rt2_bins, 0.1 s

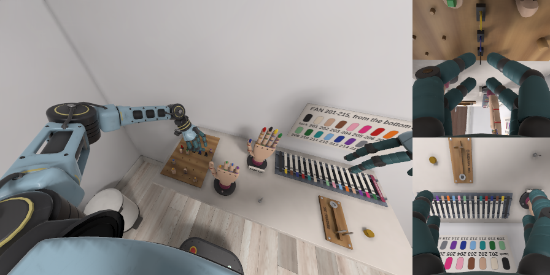R 419 -329 316, 0 0 -100, 0 100 0, 112, tips 19 -66 131, 19 66 131, -19 66 131, -19 -66 131. L 517 188 69, 0 -50 -86, 100 0 0, 12, tips 19 14 131, 19 -14 131, -19 -14 131, -19 14 131. Base. Camera 128 25 617, 63 22 -75, 33 -94 0

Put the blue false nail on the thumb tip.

0 128 128 128 128 128 128 0 128 128 128 128 128 128 128 128 128 128 128 128 128 127 125 128 128 128 225 128 128 128 128 128 128 128 128 128 128 128 128 128 128 128
